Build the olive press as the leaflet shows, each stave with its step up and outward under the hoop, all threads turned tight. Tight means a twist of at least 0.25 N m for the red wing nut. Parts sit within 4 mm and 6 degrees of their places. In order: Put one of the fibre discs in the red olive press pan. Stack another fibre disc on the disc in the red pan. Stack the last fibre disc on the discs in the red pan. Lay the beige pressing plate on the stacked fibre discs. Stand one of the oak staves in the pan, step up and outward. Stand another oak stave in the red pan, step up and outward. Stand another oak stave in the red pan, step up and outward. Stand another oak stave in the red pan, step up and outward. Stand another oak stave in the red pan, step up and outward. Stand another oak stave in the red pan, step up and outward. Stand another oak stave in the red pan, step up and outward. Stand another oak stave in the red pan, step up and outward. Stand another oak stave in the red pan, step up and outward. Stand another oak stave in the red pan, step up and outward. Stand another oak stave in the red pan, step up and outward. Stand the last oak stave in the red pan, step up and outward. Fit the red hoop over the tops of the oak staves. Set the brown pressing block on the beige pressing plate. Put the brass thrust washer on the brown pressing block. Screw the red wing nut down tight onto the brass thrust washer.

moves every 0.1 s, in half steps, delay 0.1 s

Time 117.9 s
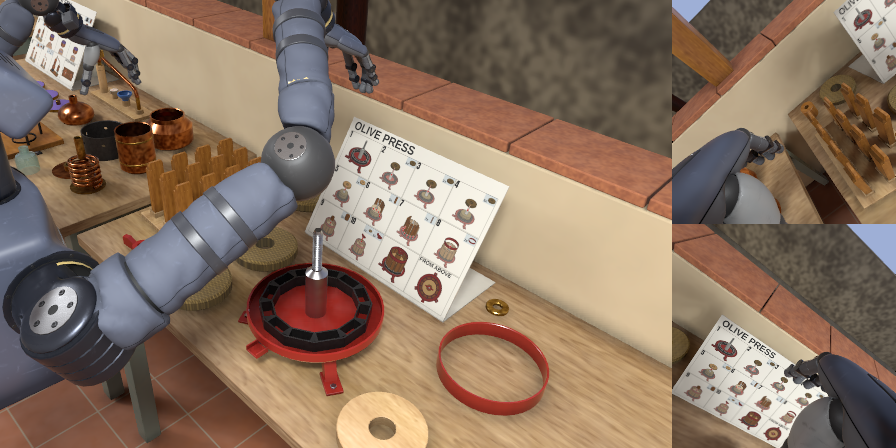C533 R509598505500600500577500564096t515488623i521606624m504606625r487607622l472604602e496589419 L388622566500600500423500436096t515512623i521394624m504394625r487393622l472396602e312627534

hold
Lm500502500
Li498500500m500519499r500511501l500502501
Li496500500m500544485r500542494l502524507
Li495500500m502555462r502564467l506554496
Lm502542456r503552448l507561468
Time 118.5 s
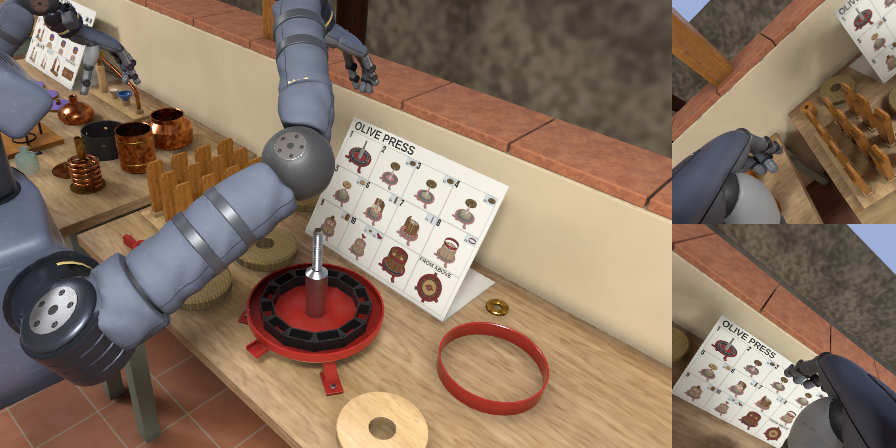C533 R509598505500600500577500564096t515488623i521606624m504606625r487607622l472604602e496589419 L388622566500600500423500436086t515512623i518395624m504427618r487422620l473410608e312627534

Li498500500m502518468r502525456l504538454
Lr501504479l502512463
Lm500501494r500500495l500500483
Lm500500496r500499495l501500494
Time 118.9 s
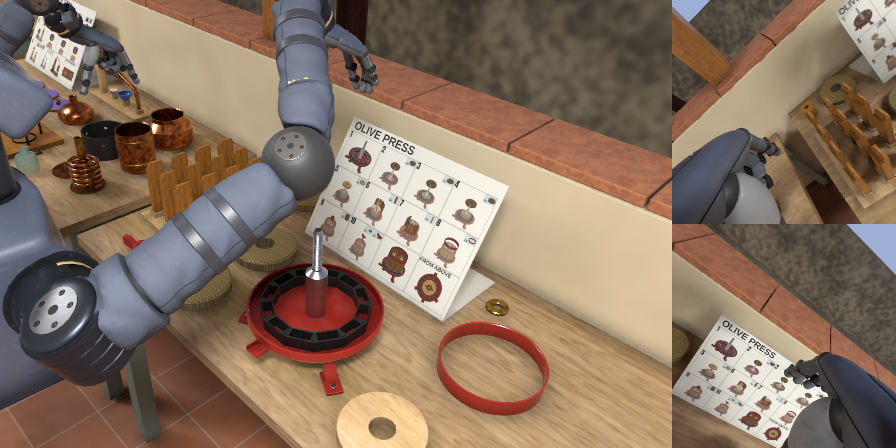C533 R509598505500600500577500564096t515488623i521606624m504606625r487607622l472604602e496589419 L388622566500600500423500436072t515512623i516395624m506456579r490461571l478461565e312627534

Rm500498500
Ri498500500m500481499r500489501l500498501 Lm500500498
Ri496500500m500456485r500458494l502476507
Ri495500500m502444462r502436467l506446496
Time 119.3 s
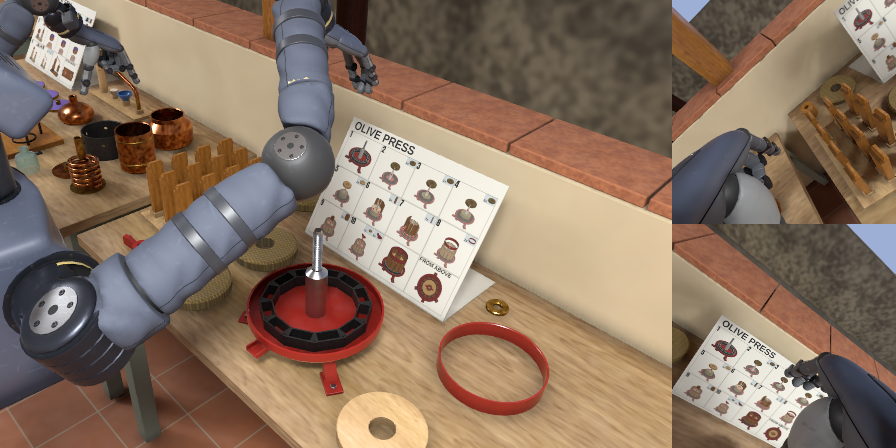C533 R509598505500600500577500564096t515488623i520606624m504595625r487600622l472603603e496589419 L388622566500600500423500436072t515512623i516395624m506456575r490460567l479461559e312627534

Rm502458456r503448447l507439468
Ri498500500m502482468r502476456l504462454
Rl502488463
Rm500499494l500500483
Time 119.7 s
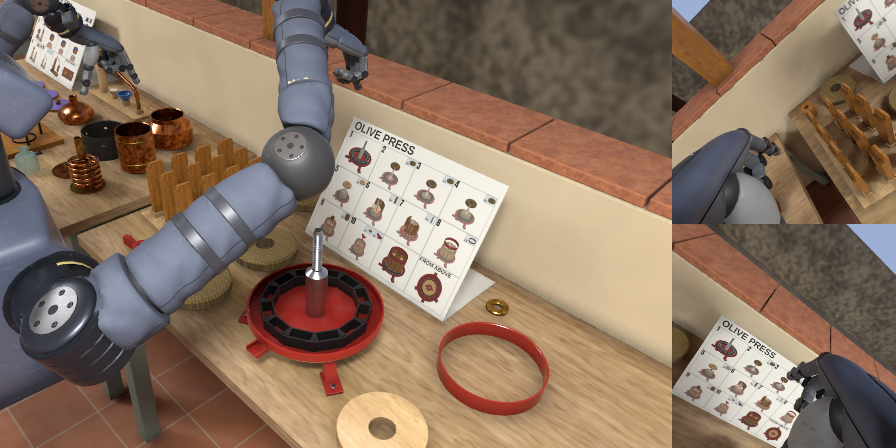C533 R509598505500600500577500564071t515488623i516604624m506544580r490539572l478538570e496589419 L388622566500600500423500436072t515512623i516395624m506456574r490460567l479461559e312627534

Rm500500496r500501495l501500494
Rr500501496
R498500501501500502500m500500498
R493502503503502505500
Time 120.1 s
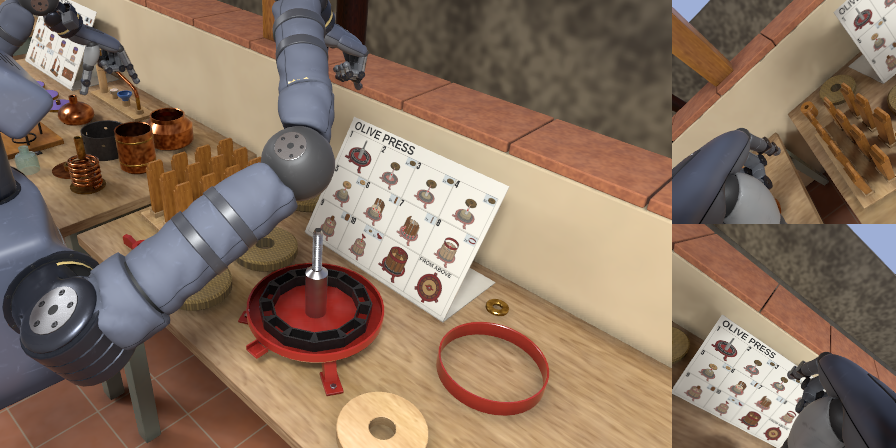C533 R509598505500600500577500564072t515488623i516605624m506544575r490540567l479539560e496589419 L388622566500600500423500436072t515512623i516395624m506456574r490460567l479461559e312627534

R491504504506502510500
R487504505507502514500e503500495
R482506508508504518500e502496492
R477506509512506521500e504498493
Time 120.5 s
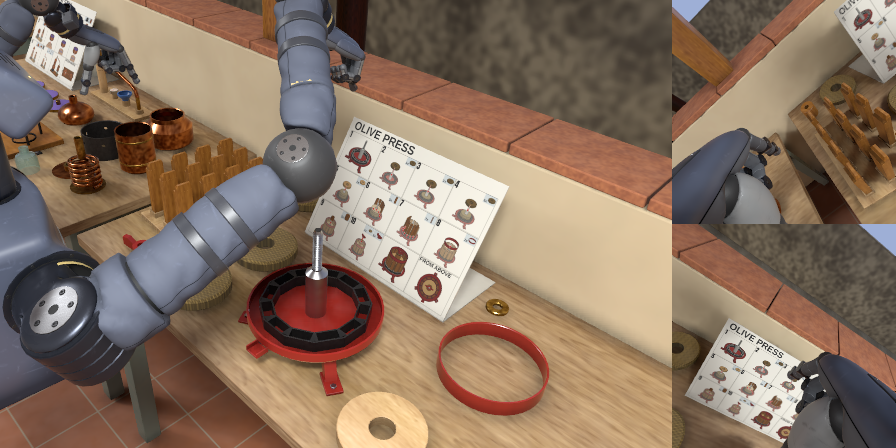C533 R506599507492600504578504563072t515488623i516605624m506544574r490540567l479539559e496590419 L388622566500600500423500436072t515512623i516395624m506456574r490460567l479461559e312627534

R475506511513508525500e506502491
R471504510514508530500e506502491
R467504511512510536500e506502491
R460502511513512540500e506502491
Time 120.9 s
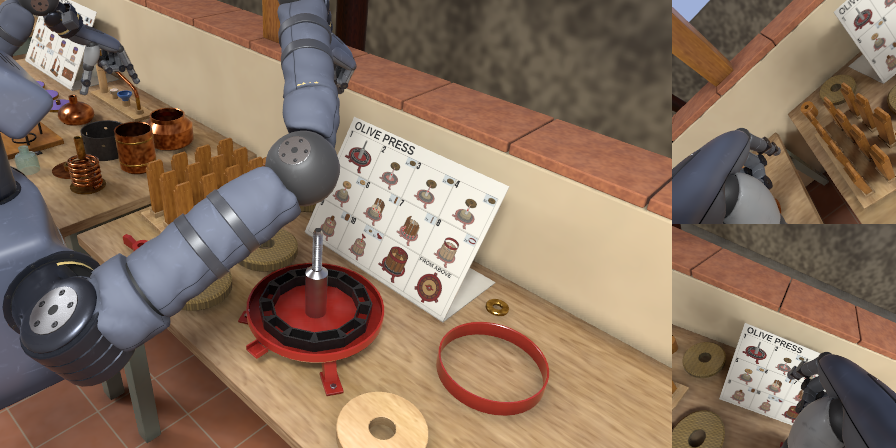C533 R499600510473595514579514559072t515488623i516605624m506544574r490540567l479539559e497590417 L388622566500600500423500436072t515512623i516395624m506456574r490460567l479461559e312627534

R458498511514516544500e509502488
R455494510513518550500e509504486
R453490510512518554500e509504488
R453486508509520560500e509504486
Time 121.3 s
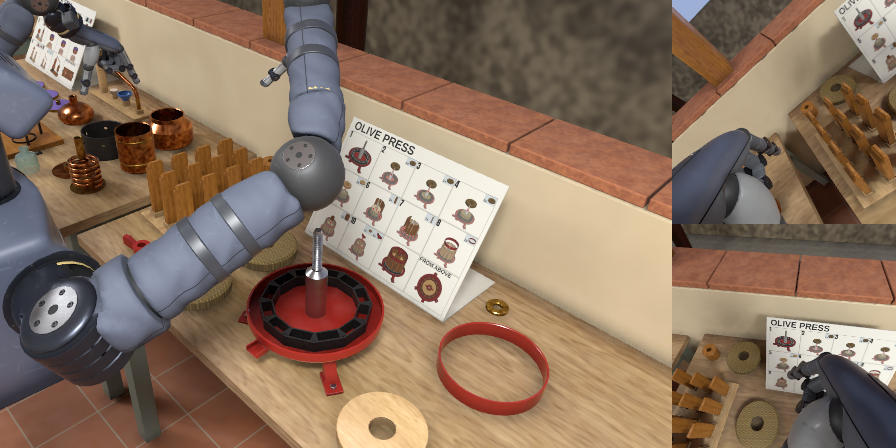C533 R490599512449582526578533553072t515488623i516605624m506544574r490540567l479539559e499590415 L388622566500600500423500436072t515512623i516395624m506456574r490460567l479461559e312627534

R454480506506522565500e510504484
R452474503502524570500e510506484
R454468502499526576500e510506482
R461460499494528579500e511506480
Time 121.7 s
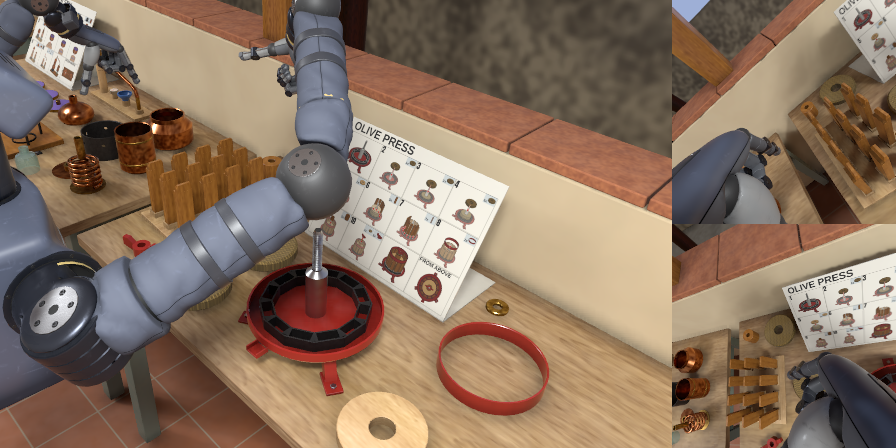C533 R477593514420543542559569541072t515488623i516605624m506544574r490540567l479539559e501591412 L388622566500600500423500436072t515512623i516395624m506456574r490460567l479461559e312627534

R466456496489528584500e513506480
R472452496484528589500e513508480
R481448495478526594500e511508480
R489446493473524598500e511508478
